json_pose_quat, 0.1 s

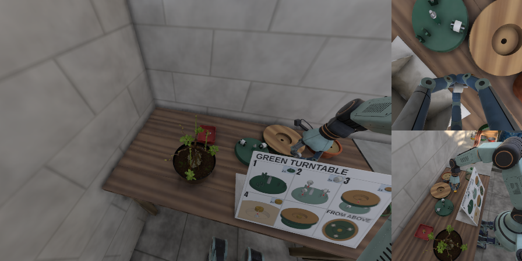R 485 -109 122, 5 19 -98, 37 -91 -16, 15, tips 0 -8 145, 6 3 146, -28 15 147. Base. Camera 52 231 644, 64 17 -75, 26 -96 0
{"arm": {"position": [0.485, -0.109, 0.122], "rotation": [0.089, -0.977, -0.187, -0.042], "gripper": 0.015, "thumb": [0.000, -0.008, 0.145], "index": [0.006, 0.003, 0.146], "middle": [-0.028, 0.015, 0.147]}, "base": [0.000, 0.000, 0.000]}

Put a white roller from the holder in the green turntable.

{"arm": {"position": [0.475, -0.052, 0.128], "rotation": [0.120, -0.932, -0.338, -0.054], "gripper": 0.001, "thumb": [0.000, -0.001, 0.141], "index": [-0.005, 0.000, 0.140], "middle": [-0.013, 0.007, 0.141]}}
